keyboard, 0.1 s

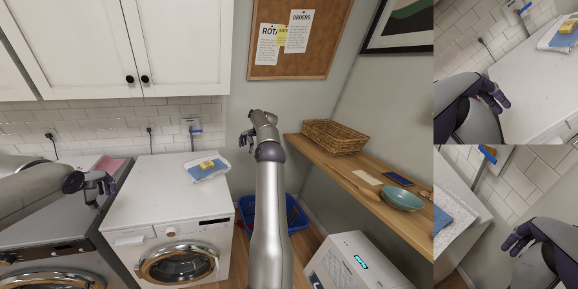R 182 476 772, 0 100 0, -47 0 88, 68, tips 16 9 137, 26 94 138, 5 94 138, -16 94 134. L -372 405 323, 0 100 0, 16 0 -99, 61, tips 17 -13 137, 26 -89 138, 6 -90 138, -15 -90 134. Camera 619, 0 51 86, 100 0 0

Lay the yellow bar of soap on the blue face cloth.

R> d1 f7 w3 i1 q1 j1 x1
